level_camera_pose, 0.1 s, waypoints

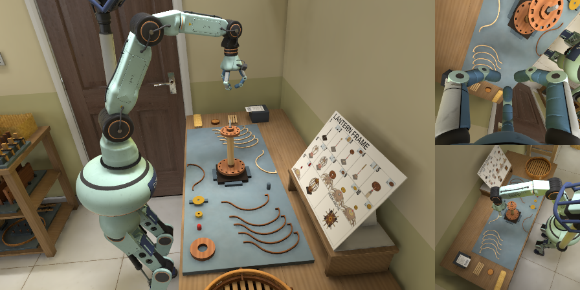R 43 457 1246, -1 100 -1, -100 -1 -10, 26, tips 0 -21 133, 18 11 133, -18 11 133. Base. Camera 851, -2 52 86, 100 5 0
R511614562499600499400499490026t500500500i500500500m500500500 B500500500

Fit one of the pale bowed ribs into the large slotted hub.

R511614561499600499400499490026t500500499i499499499 B515584503
